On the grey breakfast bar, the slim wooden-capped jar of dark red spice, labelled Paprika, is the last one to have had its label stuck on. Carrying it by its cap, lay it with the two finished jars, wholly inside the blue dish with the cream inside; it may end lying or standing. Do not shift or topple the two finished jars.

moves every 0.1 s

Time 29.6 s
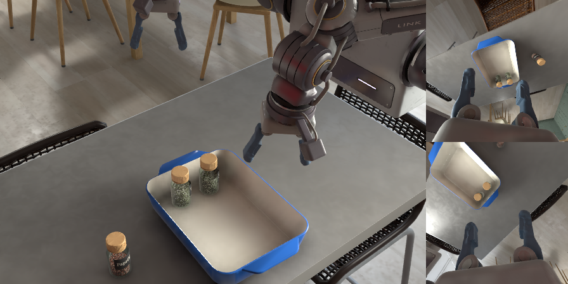C539 R473636486495599486400494497072e495578549 L522646419489599510401489498072e588578418

hold
R498505494498502501500
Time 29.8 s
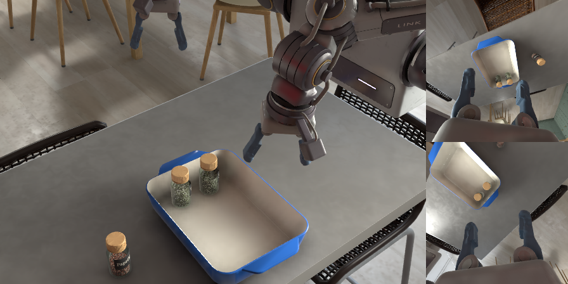C539 R473636486495599486400494497072e495578549 L522646419489599510401489498072e588578418

R496514485495505502500
R492527472491508504500
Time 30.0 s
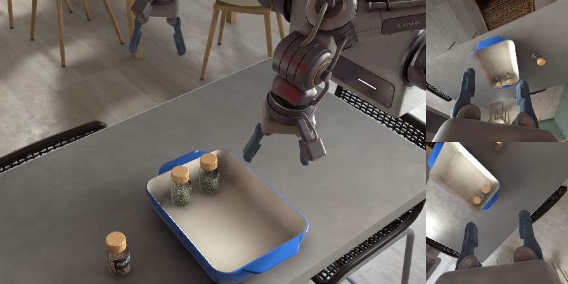C539 R472639483493598483400493501072e494579548 L522646419489599510401489498072e588578418

R490538460487512506500
R488545452483514507500
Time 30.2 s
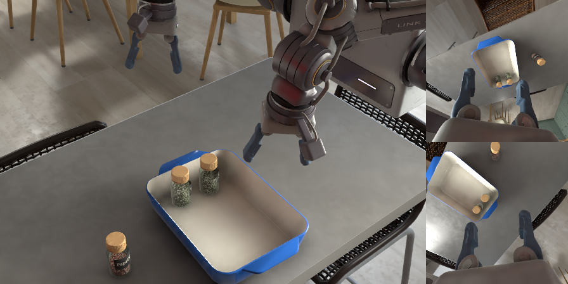C539 R470645476488597477401490508072e491582546 L522646419489599510401489498072e588578418

R487548448481516507500
R487550448479516506500
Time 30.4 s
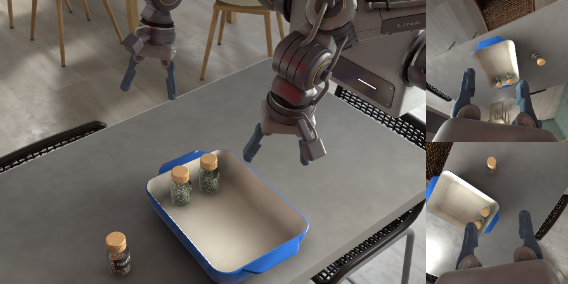C539 R468654468482593469402487518072e487585542 L522646419489599510401489498072e588578418

R488551448479515505500
R488551448478515505500
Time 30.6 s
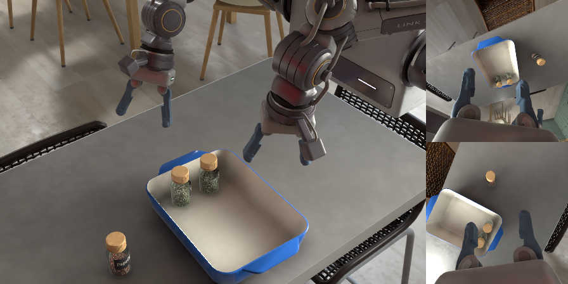C539 R466662459476589460405487528072e483590537 L522646419489599510401489498072e588578418

R488551448478514504500
R487551449477514504500
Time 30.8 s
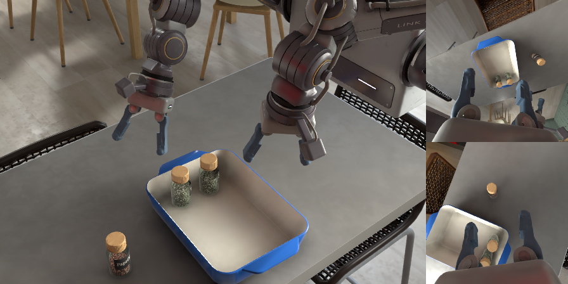C539 R464670451471583452408489537072e480596531 L522646419489599510401489498072e588578418

R487552450477514503500
R487548456479512503500
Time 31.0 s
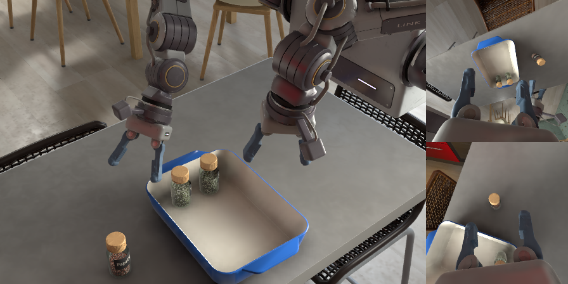C539 R461679442465576445411492545072e477603524 L522646419489599510401489498072e588578418

R488542462481510502500
R490532472485508501500
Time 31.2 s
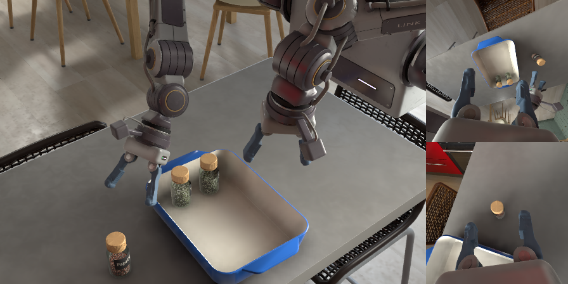C539 R459686436462570440414496550072e476610519 L522646419489599510401489498072e588578418

R492523480489506501500
R495514488493503501500
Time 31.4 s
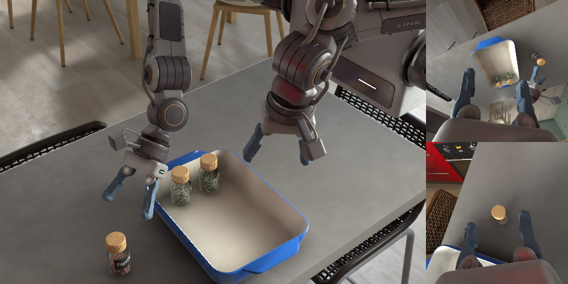C539 R458689433459566437416499554072e475616516 L522646419489599510401489498072e588578418

R497508494
hold
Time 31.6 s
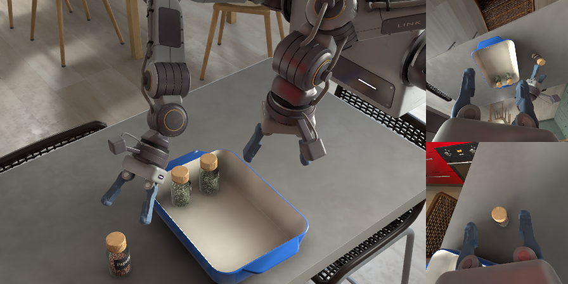C539 R457691432459565436416499554072e475618516 L522646419489599510401489498072e588578418

R499501500499500500500
R500500500
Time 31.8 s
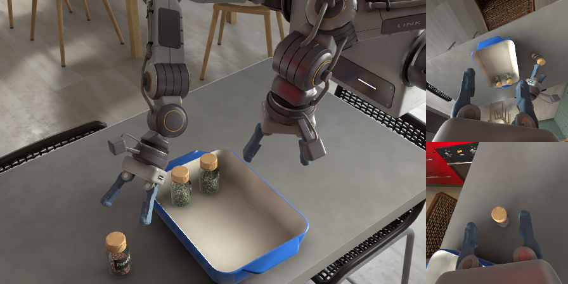C539 R457691432459564436416500554072e475618516 L522646419489599510401489498072e588578418

hold
R499502499
R495510494
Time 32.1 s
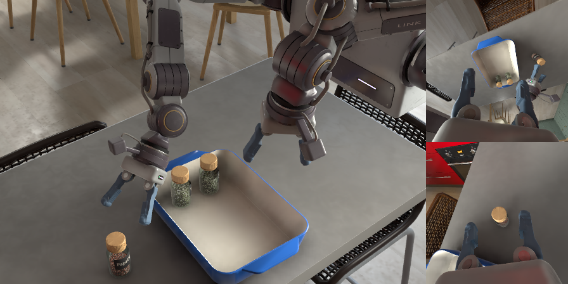C539 R457691432459564435416500554072e475618516 L522646419489599510401489498072e588578418

R491519488500500500491
R487527482
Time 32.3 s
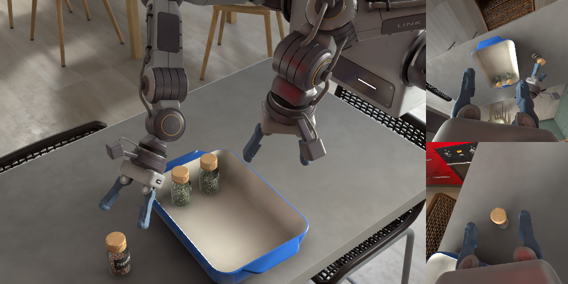C539 R456693431459564436416500554071e475620514 L522646419489599510401489498072e588578418

R486529480500500500482
R488525483
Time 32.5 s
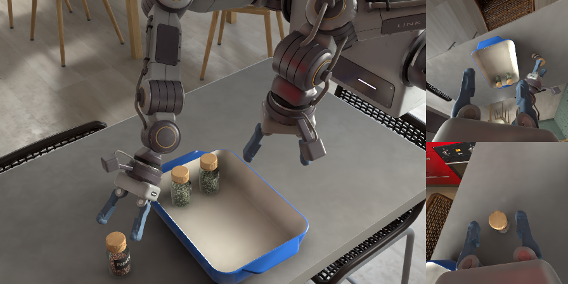C539 R454698427459564436416500554058e477625511 L522646419489599510401489498072e588578418

R492518488
R496510494
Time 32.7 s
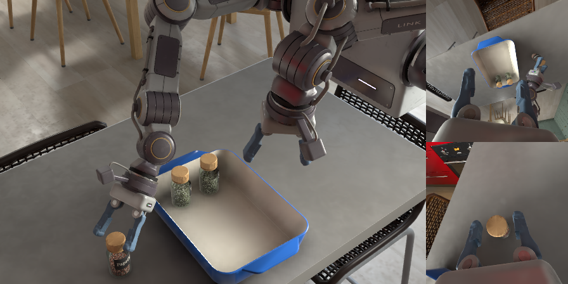C539 R452702425459564436416500554053e478629508 L522646419489599510401489498072e588578418

hold
hold
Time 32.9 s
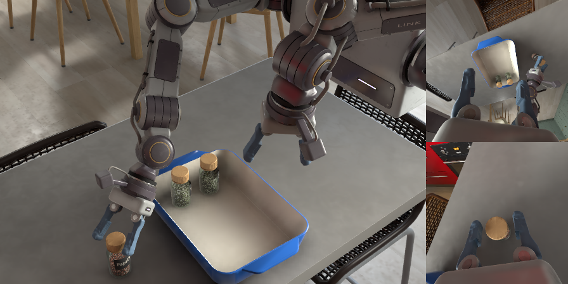C539 R452703424459564436416500554053e478630508 L522646419489599510401489498072e588578418

R500500499500500500468
hold
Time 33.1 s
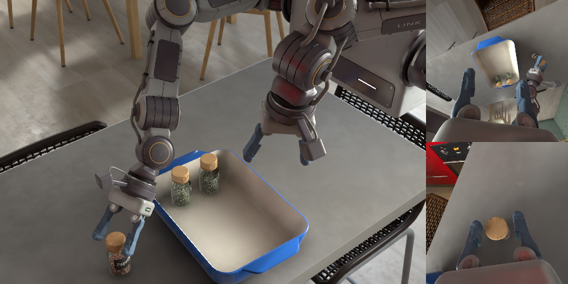C539 R451703424459564436416500554053e478630508 L522646419489599510401489498072e588578418

hold
hold
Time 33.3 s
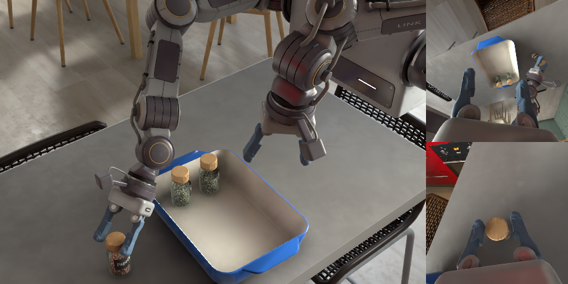C539 R451703424459564436416500554041e478630507 L522646419489599510401489498072e588578418

hold
hold
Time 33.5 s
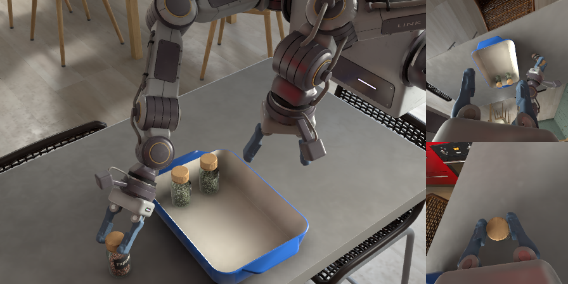C539 R452703424459564436416500554032e478630507 L522646419489599510401489498072e588578418

hold
hold
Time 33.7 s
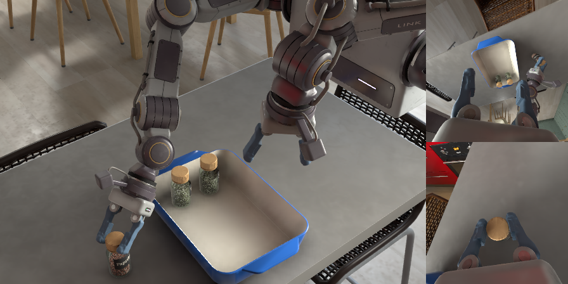C539 R452703424459564436416500554032e478630507 L522646419489599510401489498072e588578418

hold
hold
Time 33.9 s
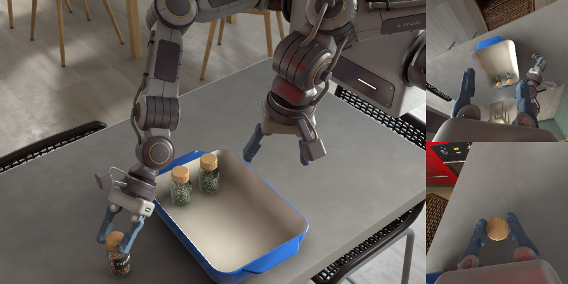C539 R452703424459564436416500554031e478630507 L522646419489599510401489498072e588578418

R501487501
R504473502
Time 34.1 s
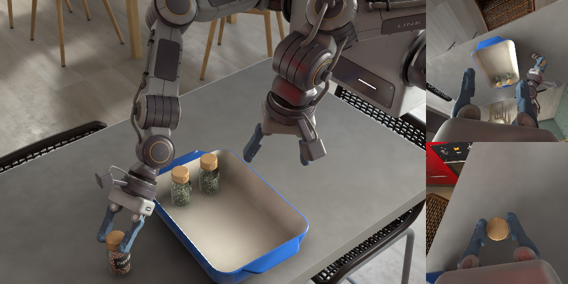C539 R452701424459564436416500554031e478629508 L522646419489599510401489498072e588578418

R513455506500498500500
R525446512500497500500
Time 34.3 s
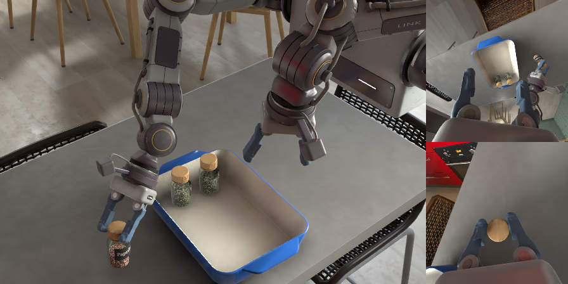C539 R454694425459564435415500553033e477625509 L522646419489599511401489498072e588578418

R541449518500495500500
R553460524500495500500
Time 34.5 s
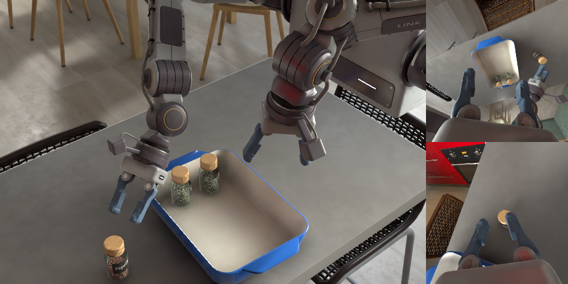C539 R461685428461564434414500551026e476617513 L522646419489599511401489498072e588578418

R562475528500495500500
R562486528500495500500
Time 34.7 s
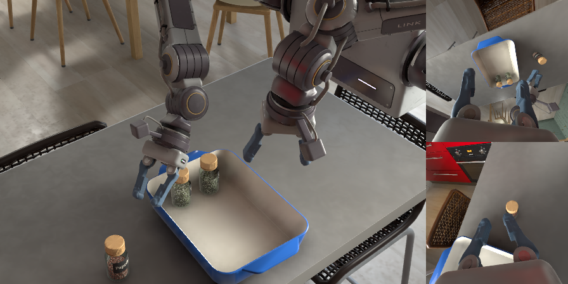C539 R471681433463564433413500549021e476612517 L522646419489599511401489498072e588578418

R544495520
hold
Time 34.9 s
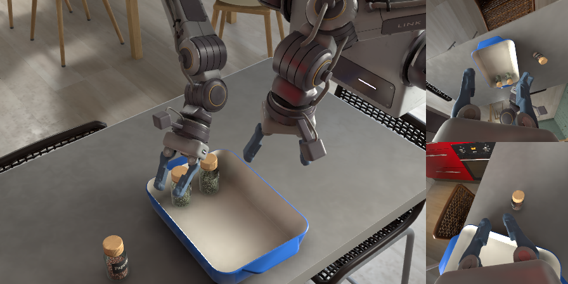C539 R479680436464564432412500547021e477609517 L522646419489599511401489498072e588578418

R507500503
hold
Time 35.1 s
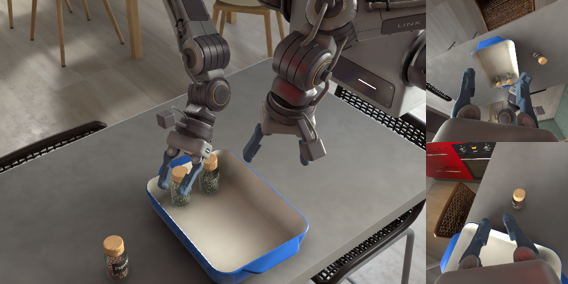C539 R479680437464564432412500547021e477609517 L522646419489599511401489498072e588578418

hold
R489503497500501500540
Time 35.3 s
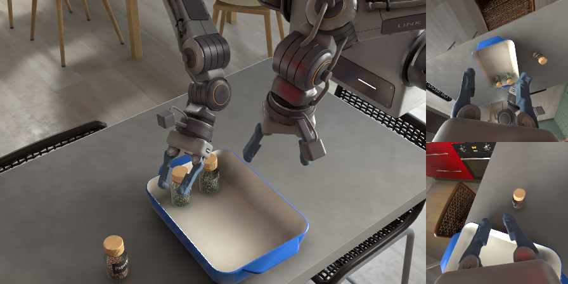C539 R479680437464564432412500547021e477609517 L522646419489599510401489498072e588578418

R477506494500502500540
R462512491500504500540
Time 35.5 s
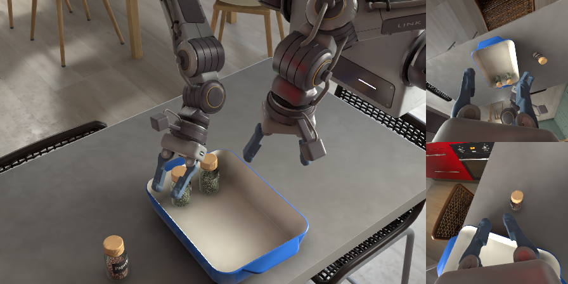C539 R475681435463564433412500548024e477610517 L522646419489599510401489498072e588578418

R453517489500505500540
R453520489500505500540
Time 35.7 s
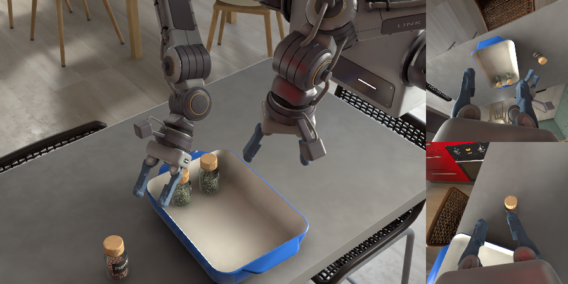C539 R467684434461564434414500550039e476612518 L522646419489599510401489498072e588578418

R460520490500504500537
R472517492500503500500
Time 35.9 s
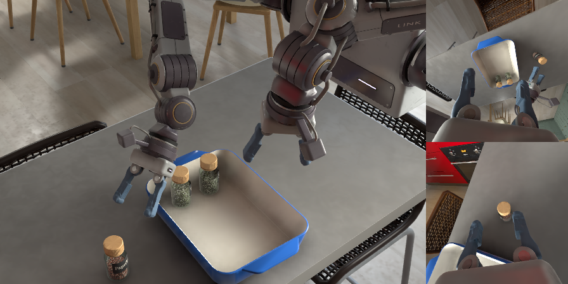C539 R461688432460564435415500552057e475616517 L522646419489599510401489498072e588578418

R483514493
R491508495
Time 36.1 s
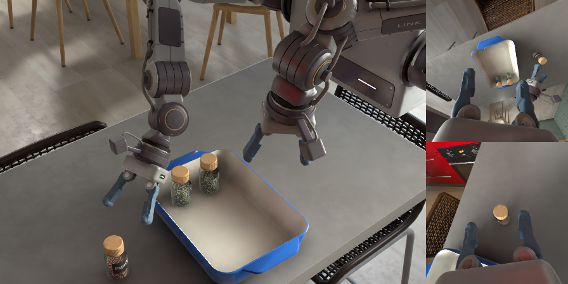C539 R458690431459564435415500553072e475618516 L522646419489599510401489498072e588578418

R496504498500501500500
hold
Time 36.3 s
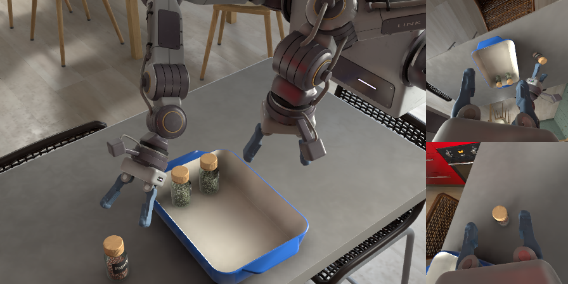C539 R457690430459564435416500554072e475619515 L522646419489599510401489498072e588578418

hold
hold
R495509493
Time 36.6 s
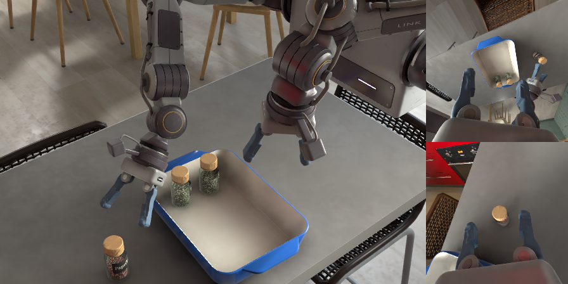C539 R457690430459564436416500554072e475619515 L522646419489599510401489498072e588578418

R489519487500500500491
R484528481
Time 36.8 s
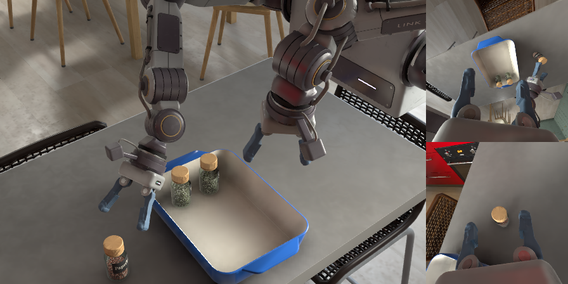C539 R456693429459565436416500554072e476621513 L522646419489599510401489498072e588578418

R483531479499500500481
R486527482
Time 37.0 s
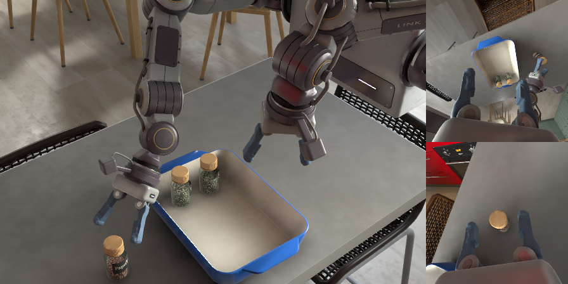C539 R453698425459565436416500554066e477626510 L522646419489599510401489498072e588578418

R491520487
R495511493
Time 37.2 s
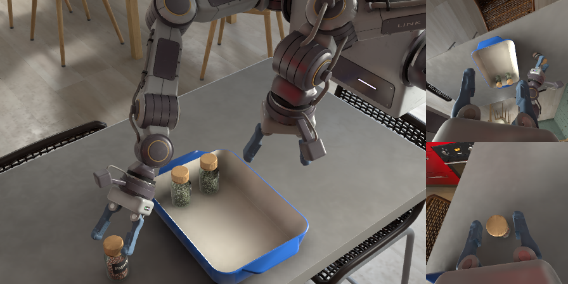C539 R451702423459564435416501554053e478630507 L522646419489599510401489498072e588578418

R498505497500500501500
hold
